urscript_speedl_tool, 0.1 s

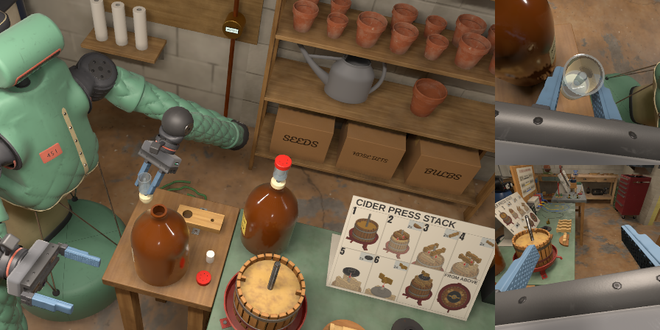R -234 893 430, 97 8 -23, -20 -24 -95, 110. L -177 1102 839, -40 74 -55, -81 0 59, 37. Camera 1294, 8 76 65, 99 -11 0

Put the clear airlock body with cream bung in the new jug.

speedl(in_tool([0.000, 0.002, -0.004, 0.00, 0.00, 0.00]), a=5) # right
rq_move(0) # right
speedl(in_tool([0.188, -0.085, -0.119, 0.31, -0.02, -0.35]), a=5) # left
rq_move(255) # left
